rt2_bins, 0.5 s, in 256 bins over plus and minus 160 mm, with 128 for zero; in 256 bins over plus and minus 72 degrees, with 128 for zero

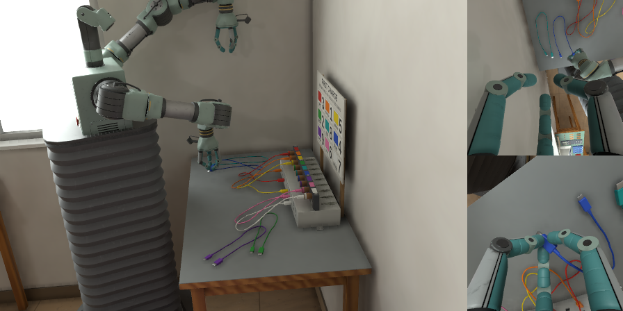R 433 57 57, 3 1 -100, 98 19 3, 9, tips 0 -10 142, 13 5 144, -13 5 144. L 600 178 528, 0 0 -100, 0 -100 0, 30, tips 0 23 147, 20 -11 147, -20 -11 147. Camera -118 -1737 902, 32 86 -39, 93 -37 -7

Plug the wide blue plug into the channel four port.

0 113 82 139 128 127 190 255 128 128 128 128 128 128 129 128 127 128 128 128 128 128 128 200 128 128 128 128 128 128 128 128 128
